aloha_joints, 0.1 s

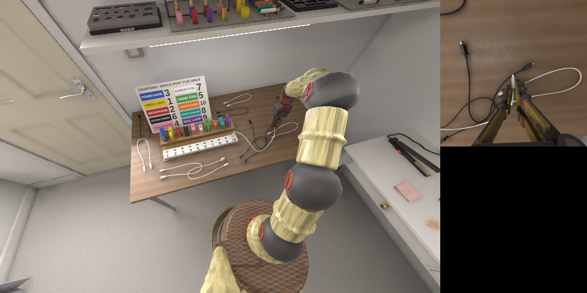R joints 14 30 22 79 0 48 154, 667 -165 57, 0 -1 -100, 21 -98 0, 6. Torso joints 133. Base. Camera 47 189 828, 51 0 -86, 1 -100 0
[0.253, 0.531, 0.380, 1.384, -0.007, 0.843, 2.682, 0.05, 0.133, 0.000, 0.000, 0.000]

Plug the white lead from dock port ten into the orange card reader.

[0.210, 0.472, 0.392, 1.439, 0.003, 0.841, 2.445, 0.00, 0.133, 0.000, 0.000, 0.000]
